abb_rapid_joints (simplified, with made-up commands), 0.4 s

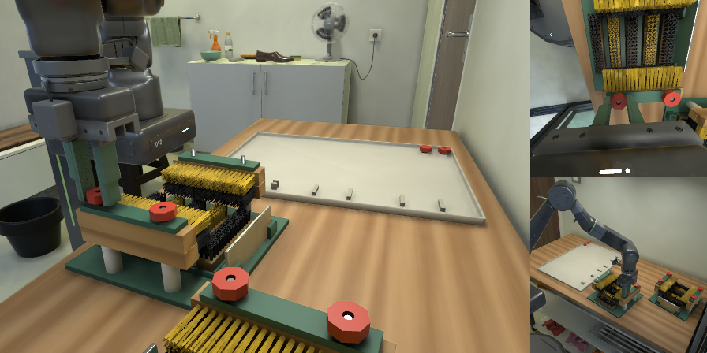R joints 51 50 72 0 58 -138, 378 -489 121, 0 0 -100, 100 -5 0, 27. Torso joints 434. Base. Camera 693 -799 301, -30 88 -38, 95 32 -1
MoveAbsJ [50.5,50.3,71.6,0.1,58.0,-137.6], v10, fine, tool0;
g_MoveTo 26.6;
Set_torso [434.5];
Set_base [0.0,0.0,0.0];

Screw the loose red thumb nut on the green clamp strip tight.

MoveAbsJ [50.4,50.2,71.7,0.0,58.0,-89.6], v10, fine, tool0;
g_MoveTo 15.6;
